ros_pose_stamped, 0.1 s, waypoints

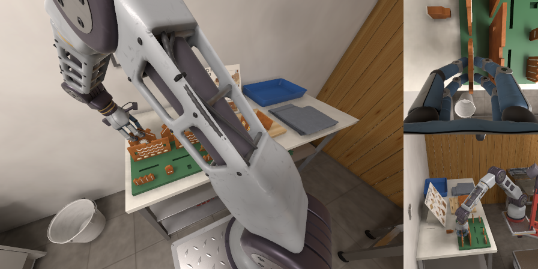R 802 257 114, 1 -34 -94, -100 0 -1, 5, tips 18 -10 147, 18 11 147, -18 11 147, -18 -10 147. Base. Camera 290 159 531, 67 -27 -69, -38 -93 0
pose: {position: {x: 0.8016, y: 0.2573, z: 0.1142}, orientation: {x: 0.696, y: -0.696, z: 0.127, w: 0.120}}
gripper: {position: 0.0055}
thumb: {thumb_x: 0.0182, thumb_y: -0.0102, thumb_z: 0.1475}
index: {index_x: 0.0184, index_y: 0.0112, index_z: 0.1472}
middle: {middle_x: -0.0184, middle_y: 0.0109, middle_z: 0.1475}
ring: {ring_x: -0.0184, ring_y: -0.0104, ring_z: 0.1471}
base: {forward: 0.0000, left: 0.0000, turn_left: 0.000}

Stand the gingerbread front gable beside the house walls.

pose: {position: {x: 0.8016, y: 0.2572, z: 0.1147}, orientation: {x: 0.696, y: -0.696, z: 0.127, w: 0.120}}
gripper: {position: 0.0000}
thumb: {thumb_x: 0.0182, thumb_y: -0.0036, thumb_z: 0.1444}
index: {index_x: 0.0184, index_y: 0.0050, index_z: 0.1441}
middle: {middle_x: -0.0184, middle_y: 0.0041, middle_z: 0.1444}
ring: {ring_x: -0.0184, ring_y: -0.0048, ring_z: 0.1441}
base: {forward: -0.0001, left: 0.0000, turn_left: 0.000}
